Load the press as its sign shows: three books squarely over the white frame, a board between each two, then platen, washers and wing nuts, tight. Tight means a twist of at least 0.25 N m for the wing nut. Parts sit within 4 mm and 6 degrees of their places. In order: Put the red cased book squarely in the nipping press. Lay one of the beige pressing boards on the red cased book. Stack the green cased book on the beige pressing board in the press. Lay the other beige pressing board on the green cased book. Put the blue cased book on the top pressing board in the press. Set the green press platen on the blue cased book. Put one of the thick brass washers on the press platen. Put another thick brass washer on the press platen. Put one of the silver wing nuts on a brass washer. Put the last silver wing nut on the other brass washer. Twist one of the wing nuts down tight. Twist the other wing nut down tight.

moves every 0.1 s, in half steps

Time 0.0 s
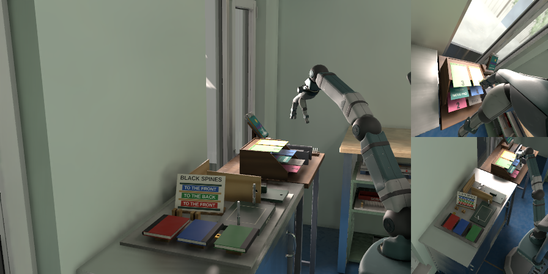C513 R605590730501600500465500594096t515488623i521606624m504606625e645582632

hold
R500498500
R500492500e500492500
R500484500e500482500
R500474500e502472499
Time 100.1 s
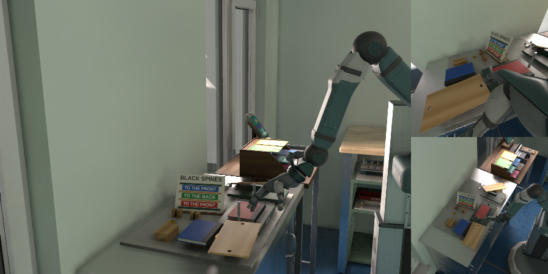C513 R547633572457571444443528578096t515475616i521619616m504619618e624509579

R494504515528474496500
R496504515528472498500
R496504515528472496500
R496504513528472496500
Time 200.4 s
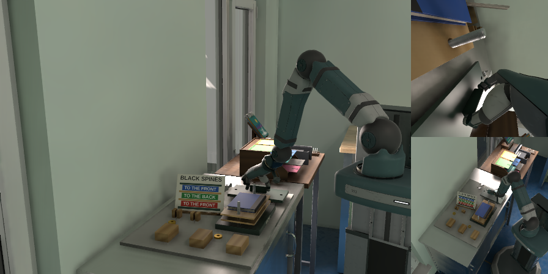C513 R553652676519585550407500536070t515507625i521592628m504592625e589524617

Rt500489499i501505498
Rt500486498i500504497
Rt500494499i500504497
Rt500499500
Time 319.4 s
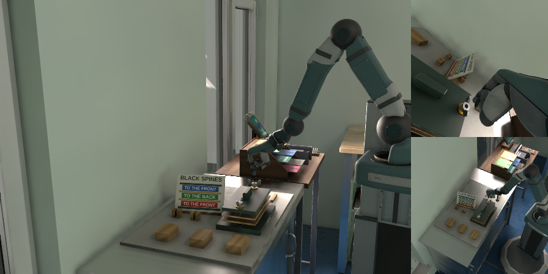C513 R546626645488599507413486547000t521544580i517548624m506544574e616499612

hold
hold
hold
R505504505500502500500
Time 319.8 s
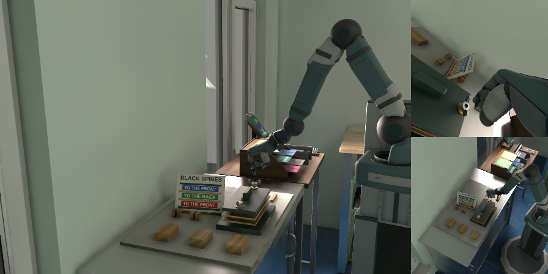C513 R547626645488599507413486547000t521544580i517548624m506544574e616499612

R516508511500504500500
R521518515500506498500
R521526515500506498500
R514530512
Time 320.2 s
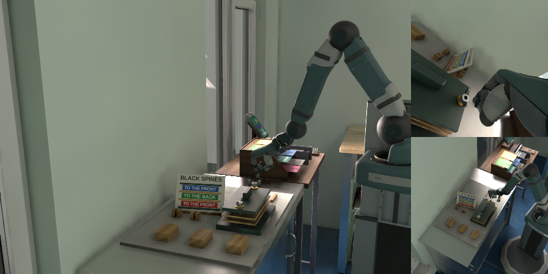C513 R550630648489599507415487551000t521544580i517548624m506544574e614501614

R507530507500502500500
R507522493
R512510476500496500500
R506502463500492500500
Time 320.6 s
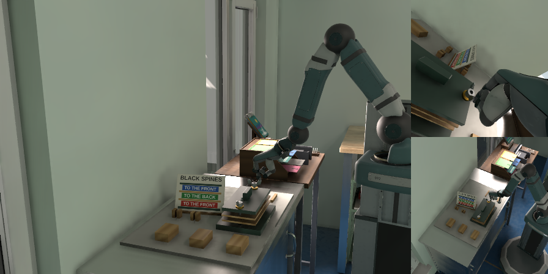C513 R552633646489599507414487549000t521544580i517549625m506544574e612503616

R491500457500490500500
R471502462500488500500
R455500475500490500500
R451500496
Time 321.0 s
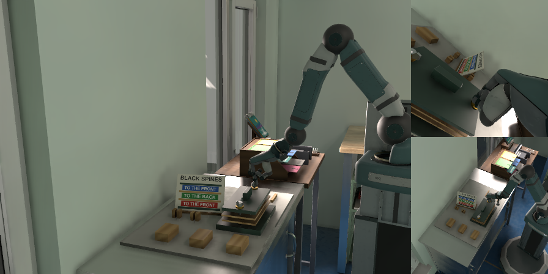C513 R546633639489599506411487543000t521544580i518546624m506544574e610503613

R454500518i500501500
R468500538500504500500
R488500551500510500500i499504502
R513500551500512500500
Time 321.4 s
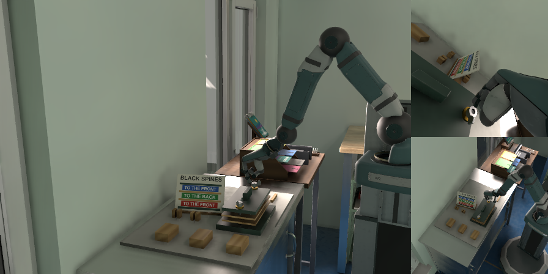C513 R541634647489599506413487547000t521544580i518546624m506544574e607505615

R536500543500512500500i499505502
R549500524500510502500
R553500501500506500500
R545500480
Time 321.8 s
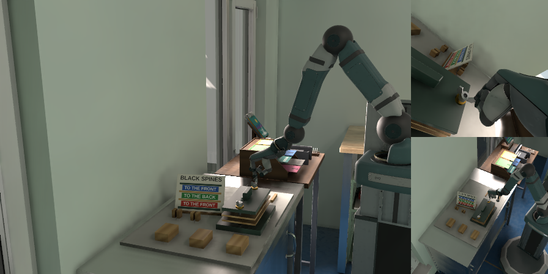C513 R550634650489599507416487552000t521544580i517551626m506544574e611504617

R532502460500496500500i500498499
R510502450500490500500
R487500447500486500500
R467500459500486500500i501493498
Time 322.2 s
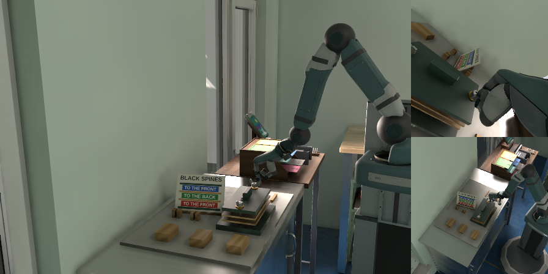C513 R551634641488599506412487546000t521544580i517550625m506544574e611503614

R453500473500490500500i501496499
R449502496i500501500
R452500518i500501500
R468500538500504500500i500501500
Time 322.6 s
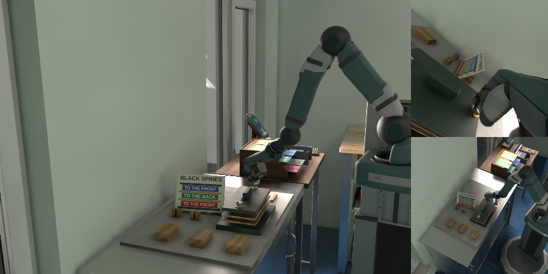C513 R542634642489599506411487543000t521544580i518544623m506544574e608505613

R486500549500510500500i499504501
R511500551500512500500
R534500545500512500500i499506502
R547500527500510500500
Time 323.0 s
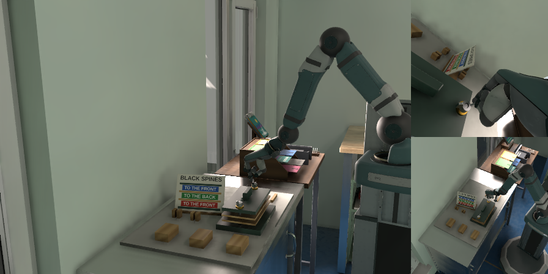C513 R545634651489599507415487551000t521544580i517547624m506544574e608505617

R553500503500506500500i499503501
R548500482i499503501
R534500462500496500500
R512502451500490500500i500499500
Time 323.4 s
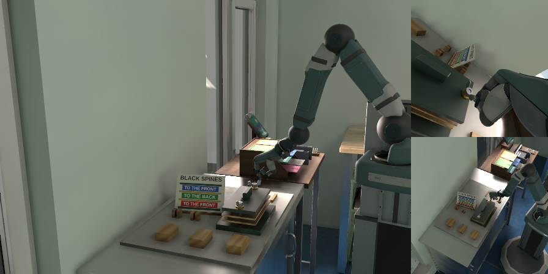C513 R553634646489599507415487551000t521544580i516552626m506544574e611503616

R489502449500488500500
R468502457500488500500
R453500471500488500500
R448500493i500498499
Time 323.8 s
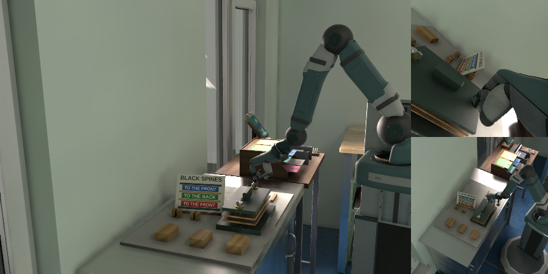C513 R547634639488599506411487543000t521544580i517547624m506544574e609503613

R450500517i500499500
R466502536500504500500i500499500
R486500549500510500500
R511500551500512500500i499503501
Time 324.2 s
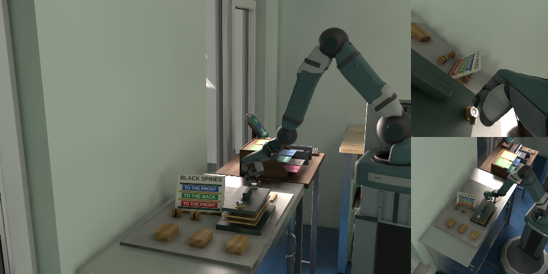C513 R541634646489599506412487547000t521544580i518544623m506544574e607506615

R532500545500512500500i499504501
R545500529500510500500
R554500507500508500500i499503501
R548500484500502500500i499504501
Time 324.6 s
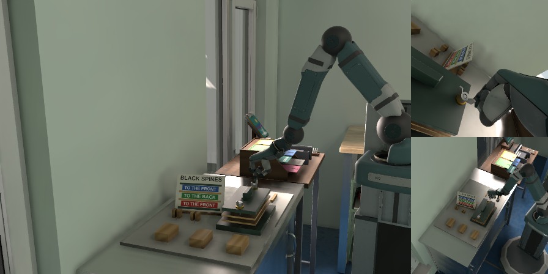C513 R550634651489599507416487552000t521544580i517548625m506544574e610505618

R536500461500496500500i499504501
R514502451500492500500i500502500
R491502449500488500500
R470500456500486500500
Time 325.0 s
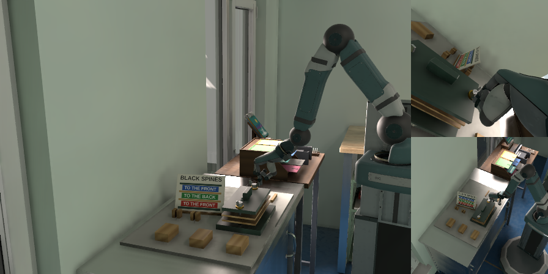C513 R552635642488599506413487547000t521544580i517548624m506544574e611503615

R454500469500488500500
R448500491i499504501
R450500515i499504501
R465500534500504500500
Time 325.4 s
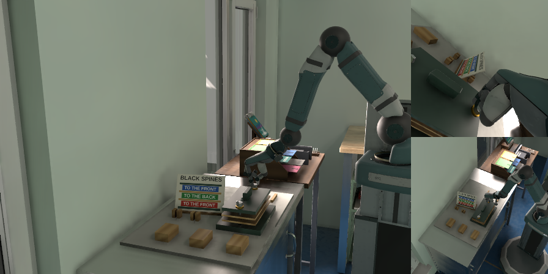C513 R542635641489599506411487543000t521544580i518545623m506544574e607505614

R484500549500508500500
R507500552500512500500i499505502
R528500546500512500500
R542500532500510500500i499506502
